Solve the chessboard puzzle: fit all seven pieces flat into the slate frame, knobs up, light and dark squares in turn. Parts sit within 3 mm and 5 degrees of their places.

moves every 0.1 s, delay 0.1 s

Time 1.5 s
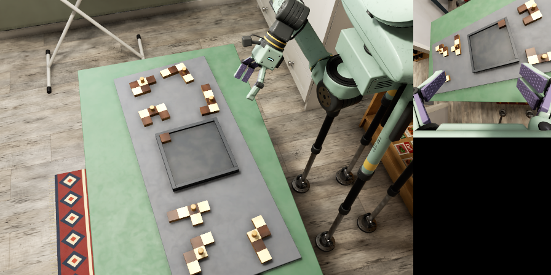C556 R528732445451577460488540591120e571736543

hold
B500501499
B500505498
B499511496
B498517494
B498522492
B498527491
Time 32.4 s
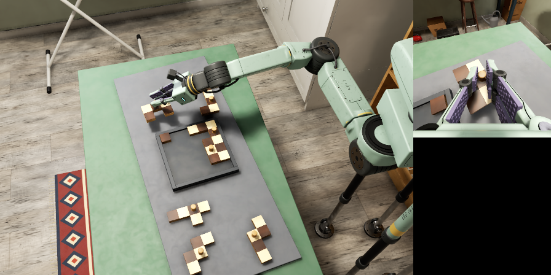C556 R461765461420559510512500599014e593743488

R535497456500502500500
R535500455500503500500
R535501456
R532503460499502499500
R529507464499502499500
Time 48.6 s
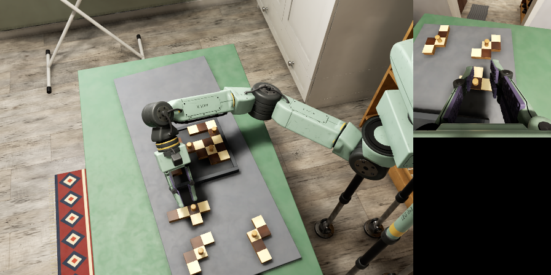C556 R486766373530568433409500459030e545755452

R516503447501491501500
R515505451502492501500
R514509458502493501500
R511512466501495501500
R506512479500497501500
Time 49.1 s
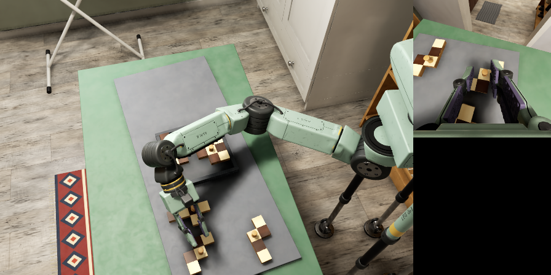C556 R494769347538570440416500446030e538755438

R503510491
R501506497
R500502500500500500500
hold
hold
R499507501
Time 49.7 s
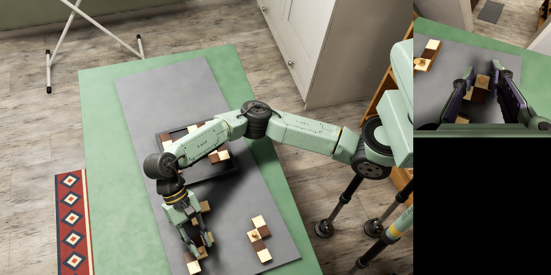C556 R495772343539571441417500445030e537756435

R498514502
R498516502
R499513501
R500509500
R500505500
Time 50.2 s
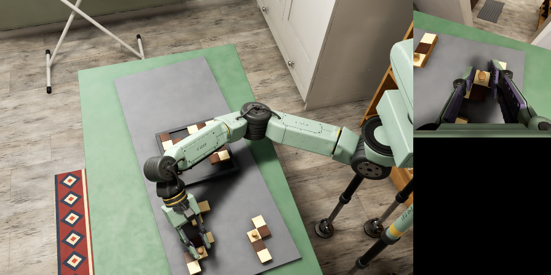C556 R494778344539571441417500445030e537760436

R500502500
hold
R500500500500500500470
hold
hold
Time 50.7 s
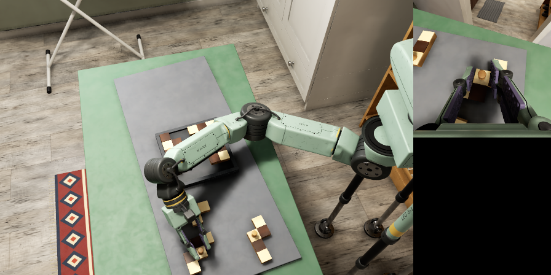C556 R494779344539571441417500445028e537760436

hold
hold
hold
hold
hold
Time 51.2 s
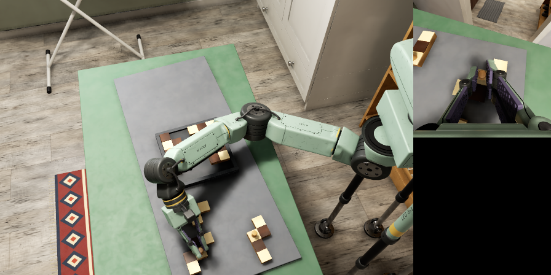C556 R494779344539571441417500445015e537760436

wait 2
R500493500
R500484501
R500470503500503500500
R500461505500507500500
R499468510500513500500
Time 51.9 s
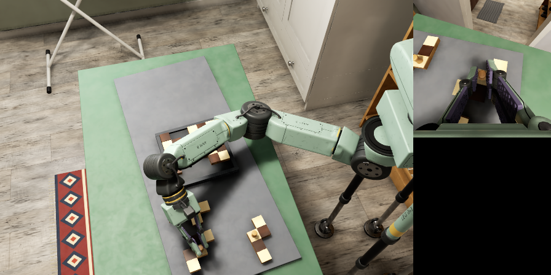C556 R494773344538571440416500446014e537757436

R499482513500518500500
R498493515500520500500e518496536
R498497515499520500500e518497534
R498499515499519500500
R498501515500519499500
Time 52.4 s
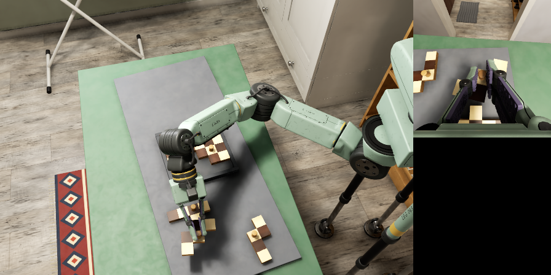C556 R494763351518571432403499474014e544752450

R498500515500520499500
R499500515500520500500
R498500515500519500500
R498500514500519500500
R498500514500520500500
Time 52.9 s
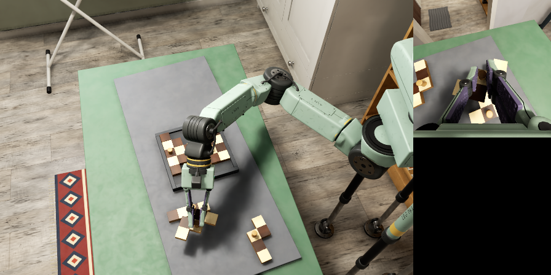C556 R493763359493571430401500510014e555750464

R499500515500520500500
R498499515500519500500
R498500515500520500500
R498500514500520500500
R498500514500520500500
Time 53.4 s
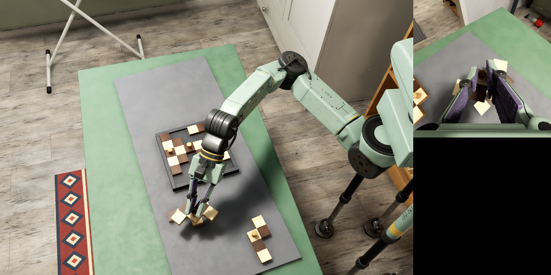C556 R492763366471571436409500542014e566742473

R498499514500519500500
R498500514500519500500
R498500514500520500500
R499500514500520500500e510482499
R499500514501520500500e502496500
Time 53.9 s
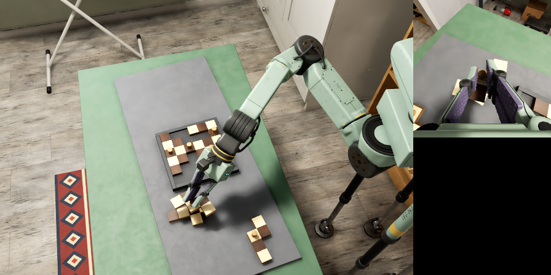C556 R491763374448571452433500574014e576728476

R498500514500520500500e496506500
R497499513500520500500e496499497
R497500513500520500500e494498495
R498500513500520500500e491500494
R498500513500520500500e491498493
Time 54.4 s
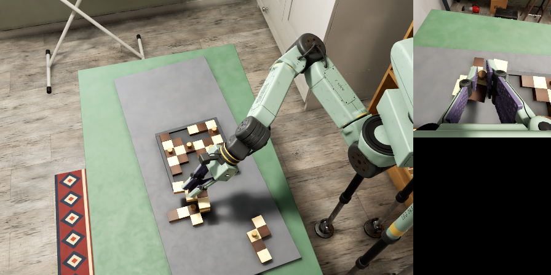C556 R490763381434571474464500593014e575727475

R497499514501520500500e488500492
R497500514501520500500e486501490
R497500513500520500500
R498500513500520500500e487497488
R498499514500520500500e484504488
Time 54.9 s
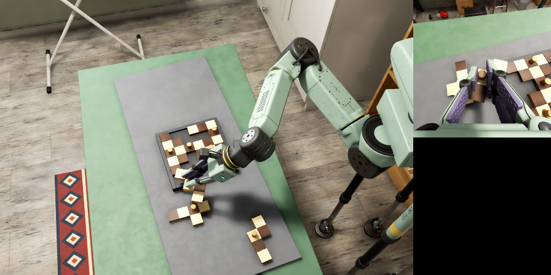C556 R488763388429571500500500600014e569727471

R497501514500520500500e485500487
R497501513501520499500e487492485
R497500513501520500500
R498500513500519500500
R497500514500520500500
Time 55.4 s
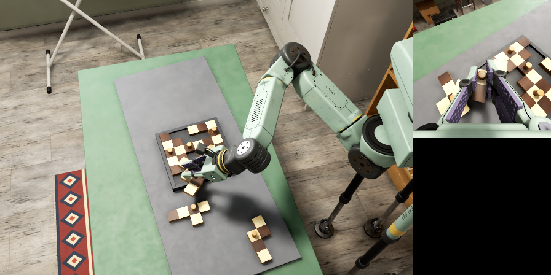C556 R487763395433571523532500595014e562725464

R497499514500520500500
R497500513501520500500
R497500513500520500500
R497500513500519500500e493491485
R498501513500518500500e494491485
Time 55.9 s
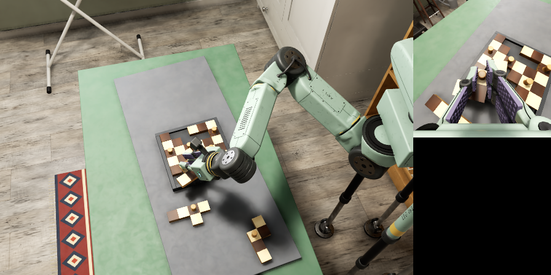C556 R486763403447571547567500574014e557722456

R498504512500517500500e493497487
R498512510500514500500
R498518507501509500500
R499516503500505500500
R500511501
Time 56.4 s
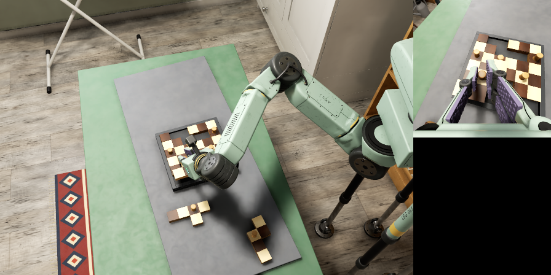C556 R484768409462571560585500553014e553722450

R500506501
hold
R500500500
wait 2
R500501499
R500502499
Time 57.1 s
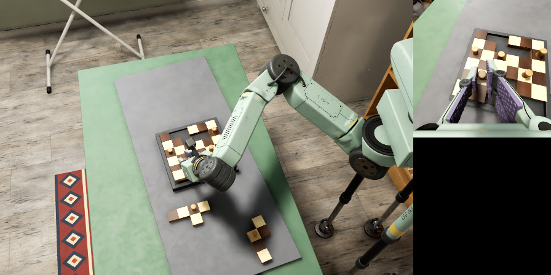C556 R484771409463571560586500552014e552723450

R500503499501500500500
R500505500
R500506500
R500507500
R500506500
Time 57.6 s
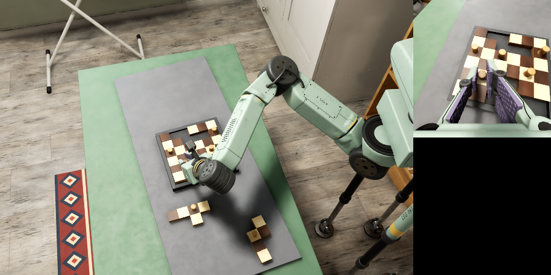C556 R484773409463570561586500552014e552724450

R500506500
R500504500
R500503500
hold
hold
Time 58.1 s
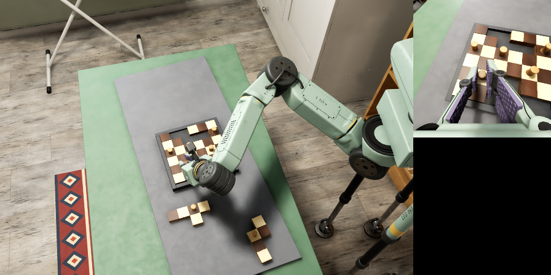C556 R484776409463570561586500552014e551725450

R500500499500500500510
R500500499500500500509
hold
hold
hold
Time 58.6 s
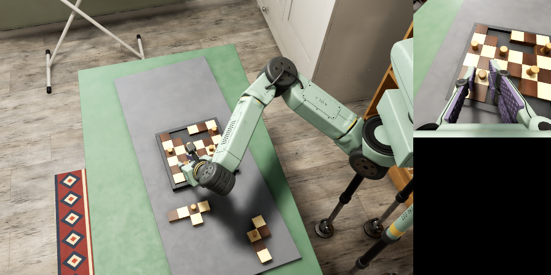C556 R484776409463570561586500552024e551725450

hold
R500494500
R501486499
R509479491499496499500
R519477480499490499506
R529483470499486499500
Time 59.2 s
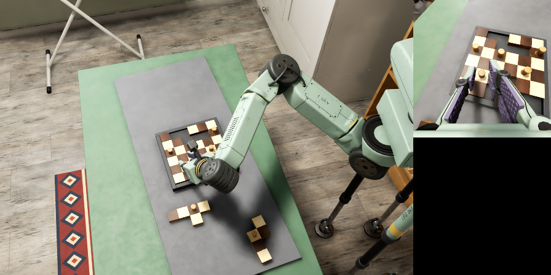C556 R487769406461571559583500555024e552723450

R535491463499483499500
R537498461499481499500
R539500459499481498500
R539501458498481498500
R539501458498481497500
